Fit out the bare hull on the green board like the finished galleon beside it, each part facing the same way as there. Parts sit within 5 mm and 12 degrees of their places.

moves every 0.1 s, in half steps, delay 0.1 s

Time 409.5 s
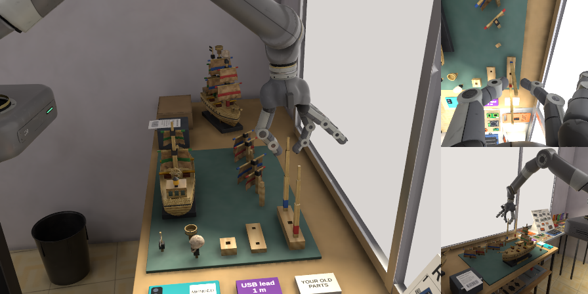C525 R534613486508600501599492509024t500475676i530624657m500522678r470624657e444493491

R500532500
R500520500
R500510500
hold
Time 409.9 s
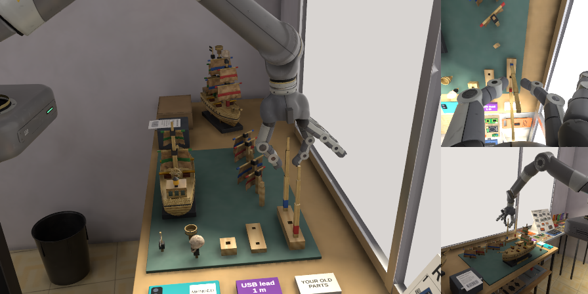C525 R534621486508600501599492509024t500475676i530624657m500522678r470624657e446497491

hold
Rt500504500m500496500
Rt500505500m500495500
Rm500495500
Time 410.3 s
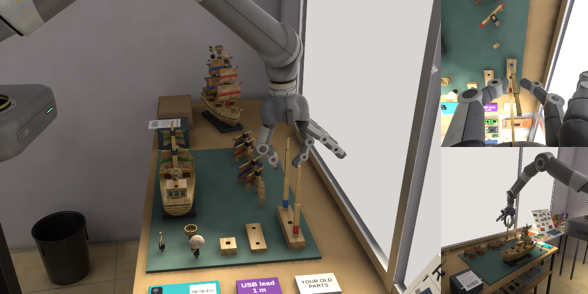C525 R534621486508600501599491509021t500477676i530624657m500521678r470624657e446497491

Rt500505500m500495500
Rt500505500m500495500
Rt500505500m500495500
Rt500505500m500495500
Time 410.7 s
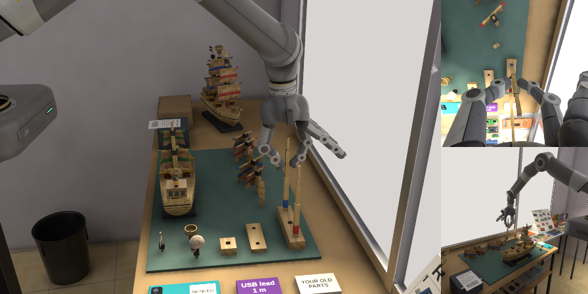C525 R534621486508600501599491509008t500483676i530624657m500514678r470624657e446497491

Rt500505500m500495500
Rt500503499m500494498r500500501
Rt500510495i500495504m500482491r500495504
Rt500517491i500493506m500472484r500493506
Rt500519490i500493506m500470483r500492506
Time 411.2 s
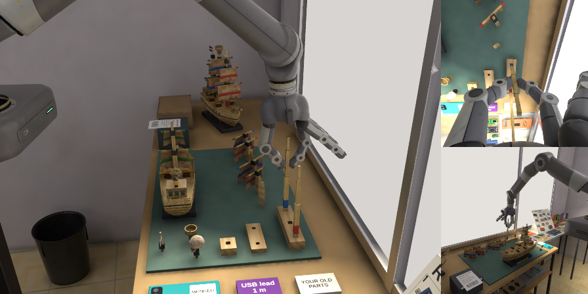C525 R534621486508600501599491509004t500485676i530624658m500512678r470624658e446497491

Rt500520491i500492506m500470484r500492506
Rt500519491i500492506r500492506
Ri500492506r500492505
Ri500492505r500492505
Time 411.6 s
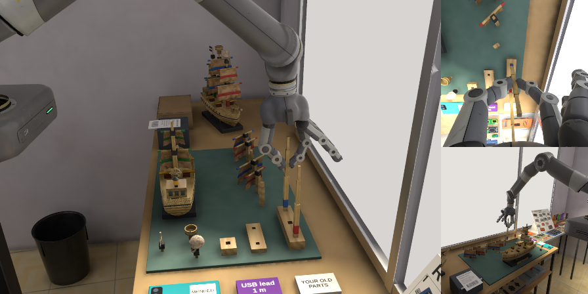C525 R534621486508600501599491509002t500486675i530614666m500511677r470614665e446497491

Ri500492505r500492505
R499498498i500493504r500492505
R500484500i500493504r500492505
R500468500i500494503r500491504
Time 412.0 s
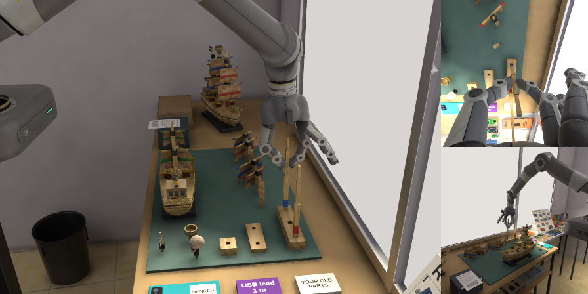C525 R534621485508600501599492509002t500486675i530604672m500511677r470603672e446496491

R498456501
R494450502i500496501r500495502
R475452513i500496501
R454456525i500496502e454454520
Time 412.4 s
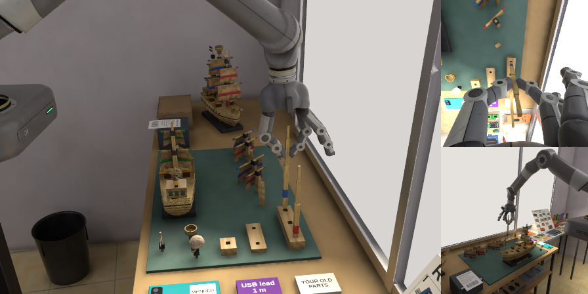C525 R533612486509600501599491509002t500486675i530598675m500511677r470595675e443492490

R433458538500502500500
R419462548
R412468550
R410472551
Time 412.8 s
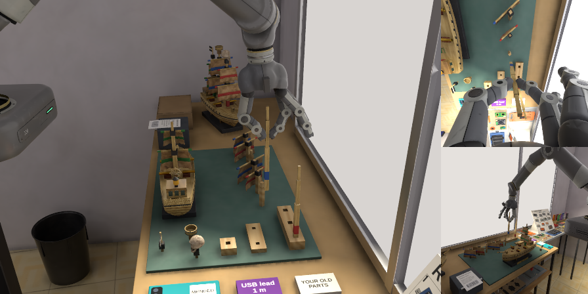C525 R520603493509600501599491508002t500486675i530595676m500511677r470594676e431480494

R410474551
R408478551
R405482548
R403484543
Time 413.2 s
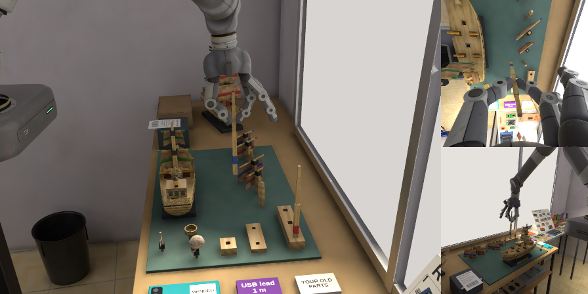C525 R500597504509600501599490508002t500486675i530594677m500511677r470594676e414469496

R401488537499502503500
R401492531
R404500523
R412508514e448480484
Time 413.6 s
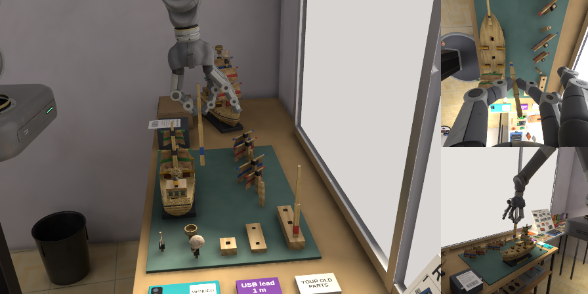C525 R478595513509600501599491508002t500486675i530594677m500511677r470594676e399461494

R434516506e466490495
R462518501
R487512498
R497504499
